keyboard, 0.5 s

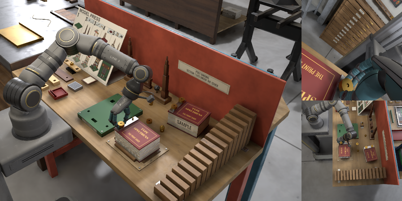R -98 785 894, 0 100 0, -86 0 -52, 18, tips 12 22 104, 18 54 105, 4 52 104. Base. Camera 1765, 2 60 80, 100 -3 0

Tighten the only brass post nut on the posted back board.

> z8 thumb -8 -22 6 index 2 19 5 middle 0 6 1
